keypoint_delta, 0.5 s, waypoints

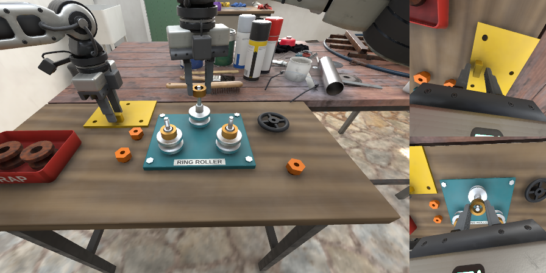R -13 183 358, 0 100 0, 98 0 22, 31. L -245 264 375, 0 100 0, -2 0 100, 32. Base. Head 0 43. Camera 1099, 0 68 73, 100 0 0

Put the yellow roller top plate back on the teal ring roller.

R501547501529501506469501493 L500513500 B500500500
